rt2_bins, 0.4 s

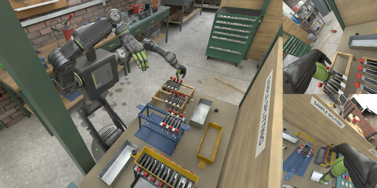R 427 9 624, 0 0 -100, 100 0 0, 96, tips 15 -12 123, 21 106 124, 4 106 125, -13 107 122, -28 104 102. L 425 530 233, 0 0 -100, -58 -82 0, 15, tips 16 -26 124, 15 -68 126, 6 -44 74, -10 -41 66, -22 -39 60. Base. Camera 892 -489 1024, -50 55 -67, 77 64 -5

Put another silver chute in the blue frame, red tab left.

0 128 128 128 128 128 128 0 128 128 128 128 128 128 128 128 128 128 128 128 128 128 128 111 177 121 128 128 216 217 128 128 128 128 128 128 128 128 128 128 128 128 128 128 128 128 128 128
